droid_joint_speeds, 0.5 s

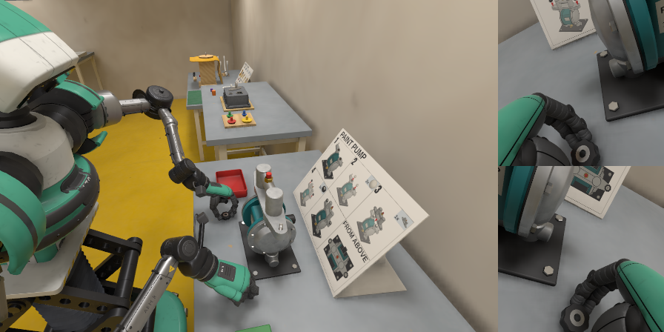R joints 24 45 -45 128 9 -84 76, 436 -145 777, 4 12 -99, 95 -30 0, 26, tips 15 27 124, 24 68 125, 6 67 125, -10 43 56, -22 42 51. L joints 87 53 -110 128 25 -75 112, 438 131 780, 5 -12 -99, -96 -30 -1, 26, tips 15 -27 124, 24 -68 125, 5 -68 125, -11 -43 56, -22 -42 51. Torso joints 219. Base. Camera 403 -516 1386, 15 83 -54, 98 -19 -2

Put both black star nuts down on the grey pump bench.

[0.05, 0.01, 0.06, 0.09, 0.08, -0.11, -0.05, 0.62, -0.001, -0.029, 0.003, 0.001, 0.022, 0.001, 0.001, 0.021, 0.002, 0.000, -0.004, 0.002, 0.000, 0.000, 0.000, 0.06, 0.04, 0.06, 0.08, 0.10, -0.06, -0.06, 0.62, -0.001, 0.029, 0.004, 0.002, -0.023, 0.002, 0.000, -0.021, 0.002, 0.000, 0.000, 0.000, -0.001, -0.001, 0.002, 0.000, 0.000, 0.000, 0.000]
